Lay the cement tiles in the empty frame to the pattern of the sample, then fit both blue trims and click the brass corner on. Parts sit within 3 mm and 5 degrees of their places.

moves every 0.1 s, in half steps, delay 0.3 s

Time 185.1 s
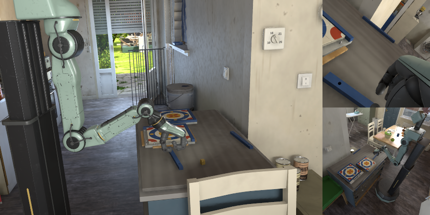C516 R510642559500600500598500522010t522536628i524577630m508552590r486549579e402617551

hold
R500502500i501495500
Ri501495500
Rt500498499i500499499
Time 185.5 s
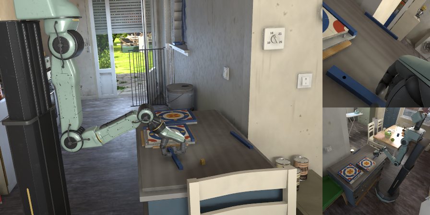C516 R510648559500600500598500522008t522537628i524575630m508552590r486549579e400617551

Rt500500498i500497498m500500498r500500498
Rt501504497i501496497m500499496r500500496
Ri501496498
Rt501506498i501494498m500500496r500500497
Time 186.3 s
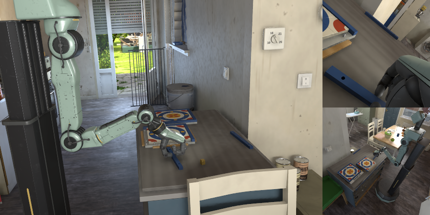C516 R510648559500600500598500522004t522538628i524570630m508552585r486549575e399617551

R500488500
R500474500m500501497r500501497
R500462500
R501454502
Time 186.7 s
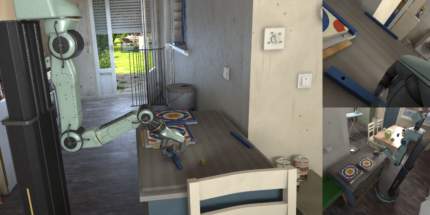C516 R510648559500600500598500522004t522538628i524570630m508552579r486550571e399617551

R495450510m500501498r500501498
R486452523500502500500
R473466547
R463482569500504500500
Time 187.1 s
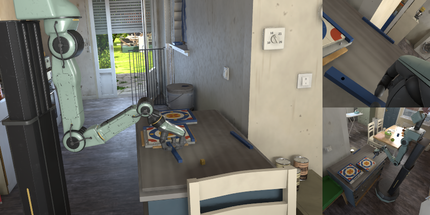C516 R510639559500600500598500522004t522538628i524570630m508553577r486551568e402617551

R456494579
R453500582501504502500
R453502582
R455500582502504499500
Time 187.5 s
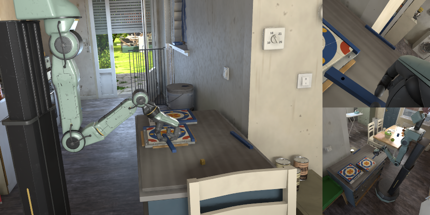C516 R503633571500600499598500520005t522538628i524570630m508554576r486552567e400617550

R455500582502504499500
R454500580
R454500580501502502500
R455504582501504502500
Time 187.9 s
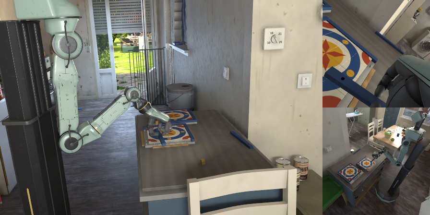C516 R493633589501600499599499516005t522538628i524570630m508554576r486552567e396616546

R453508582503504501500
R453514582503504501500
R456522579
R462528571501502502500
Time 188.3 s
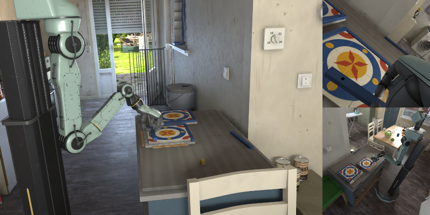C516 R483634607501600499599500514005t522538628i524570630m508554576r486552567e399616545

R472524551501502502500
R484518528
R493508511
hold
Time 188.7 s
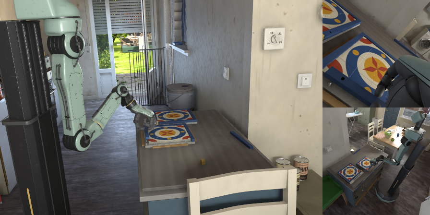C516 R474638623501600499599500511005t522538628i524570630m508554576r486552567e403617548

hold
hold
R501504497504502501500
R503508495506502500500
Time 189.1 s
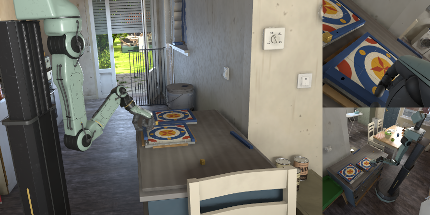C516 R472640626500600499599500511005t522538628i524570630m508554576r486552567e404617549

R503508495
R499506498502500499500
R501504502
R503502503
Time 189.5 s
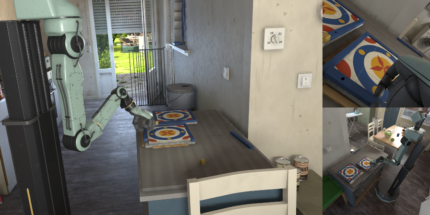C516 R472641625500600502599500510005t522538628i524570630m508554576r486552567e403617548

R503502501
R500504500
R500506500
R500508500
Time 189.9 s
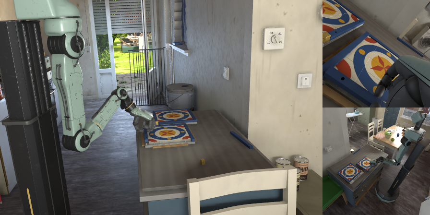C516 R473642626500600503599500510005t522538628i524570630m508554576r486552567e403617547

hold
hold
hold
R500504500
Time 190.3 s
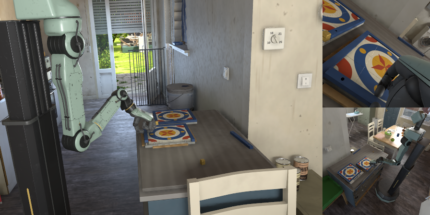C516 R473643626500600502599500510005t522538628i524570630m508554576r486552567e403617547

R500508500
R500510500
R500508500
hold
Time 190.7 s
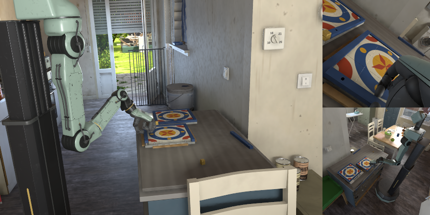C516 R473644626500600502599500510005t522538628i524570630m508554576r486552567e403617547

hold
Rt500503499i500497499
R500498500t500499500i500499500
Ri500501500
R500498500t500499500
R500496500t500499500i500502500
R500492500t500497500i499505500m500499504r500499504
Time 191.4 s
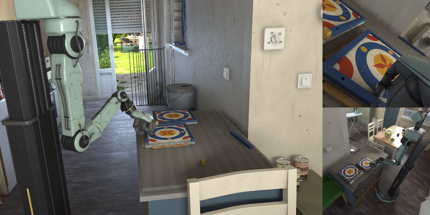C516 R473645626500600502599500510005t522538628i524570631m508554576r486552567e403617546

R500484500t500496500i499506500m500499507r500498506
R502474499t500499500i500503500m500500507r500499506
R512466498496500499500i500502500m500500507r500499507
R527466498494500500500t500502500m500500507r500499506
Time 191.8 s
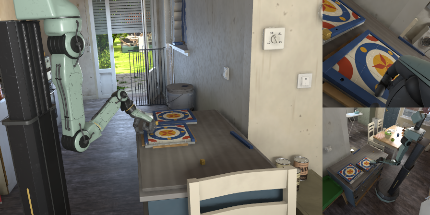C516 R473644626500600503599500510008t522536628i524573630m508553576r486551568e403617547

R553478494r500499505
R578494488498498501500m500500503
R598500483500496500500
R608500482
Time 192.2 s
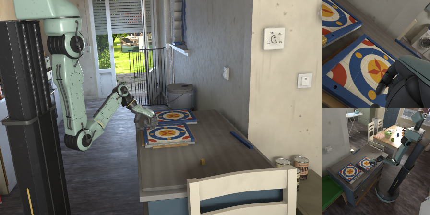C516 R476638625500600500599500510010t522535628i524577630m508553586r487549577e405617551

R613498480499498498500
R614500482499496498500
R614500482
R615500480499498498500
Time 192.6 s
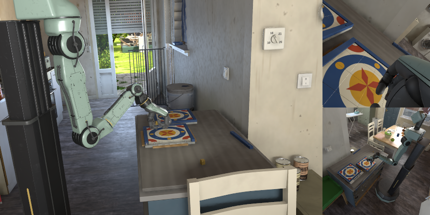C516 R495637622499600500599501512010t522536628i524577631m508553589r486549579e412616558

R613500480499498498500
R613500480501498497500
R614498482501496497500
R614498482
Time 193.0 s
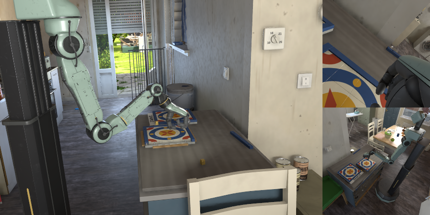C516 R521637618499600499599501515010t522536628i524577631m508553589r486549579e427613565

R614500482499498498500
R614500482499498496500
R614500482501496496500
R610500484
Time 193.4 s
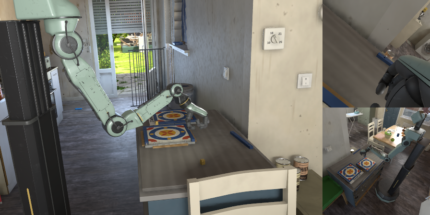C516 R546637614499600500599502517010t522536628i524577631m508553589r486549579e444607569

R604500483501498497500
R594498486501498497500
R582502488
R567510491499498498500
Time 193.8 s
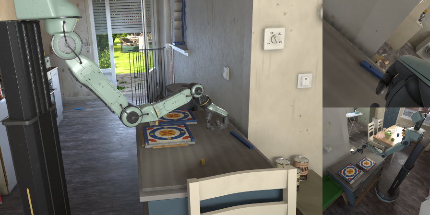C516 R570637609499600499598501519010t522536628i524577631m508553589r486549579e463596571

R556516492
R551516494
R539516496501498497500
R523514499
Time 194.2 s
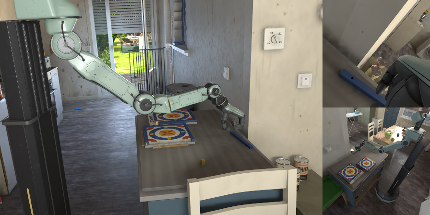C516 R589638606499600499598502521010t522536628i524577631m508553589r486549579e478582572

R509508501
hold
hold
hold
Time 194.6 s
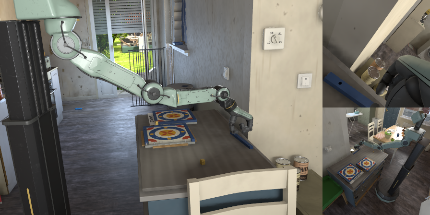C516 R597641605499600500598501522010t522536628i524577631m508553589r486549579e487571572

R500518500
R500532500
R500532500
R500522500t500501500i500498500
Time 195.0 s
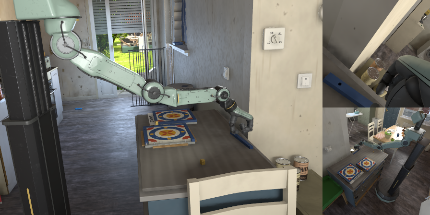C516 R598641605500600500598500522010t522536628i524577631m508553589r486549579e487571572

R498514501t500504500i500495500
R500508500
Ri501495500
Ri501495500
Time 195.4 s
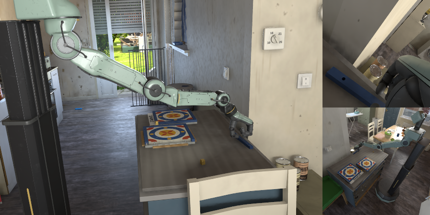C516 R597648605499600500598501522009t522536628i524577631m508553589r486549579e489569573

Rt500497500i500499500
Rt500499499i500498498
Rt500502499i500498498m500500497r500500497
Rt500502499m500500496
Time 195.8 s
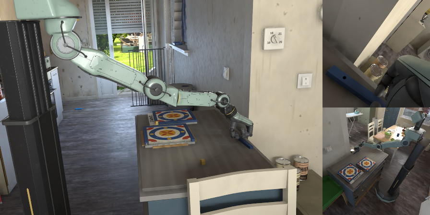C516 R598648605500600500598500522004t522539629i524571631m508553589r486549579e489568573

Rt500503499i500496499r500500496
Rt501504499i501496499m500500496r500500497
Rt501505498i501495498m500500496r500500497
Rt501506498i501494498m500500496r500500497
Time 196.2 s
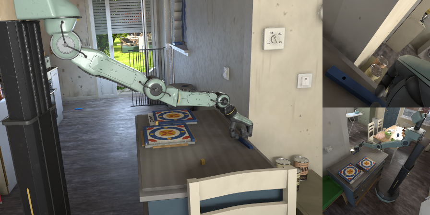C516 R597649605500600500598500522004t522538628i524571630m508553586r486549577e489568573

R500498500m500500496r500501497
R500486500t500507497i501494497m500500496r500501497
R500472500
R500460500m500501497r500501497
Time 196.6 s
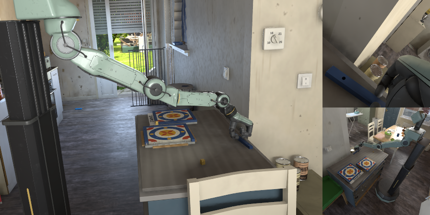C516 R598648605500600500598500522004t522538628i524570631m508553581r487549573e489568573

R496454499
R489450499500496500500
R477454499500490500500i501494497r500501499
R457468497500480500500
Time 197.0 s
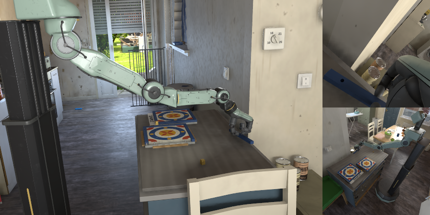C516 R597642605500600500598500522005t522538629i524570631m508553577r486550569e487571572

R437484495500472500500
R420494494501464502500
R408498494499458503500
R401502492499454503500
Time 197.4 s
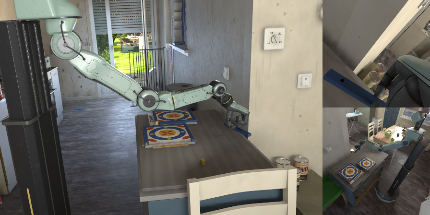C516 R590633605501600500595499532005t522538629i524570631m508554576r486552568e481580570

R397504493501452502500
R395502494501450502500
R393502492501450504500
R394502492499452504500
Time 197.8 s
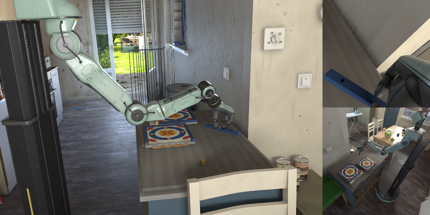C516 R570633603501600499580500560005t522538629i524570631m508554576r486552568e468594565

R395502494499452503500
R395502494501450502500
R395502494501450504500
R395506494499452504500
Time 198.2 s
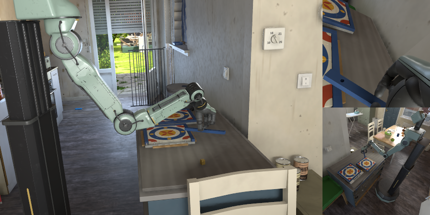C516 R547633602502600499553500585005t522538629i524570631m508554576r486552568e456603560

R397512493499452504500
R403520493499454504500
R414528494499460503500
R434530496499468503500
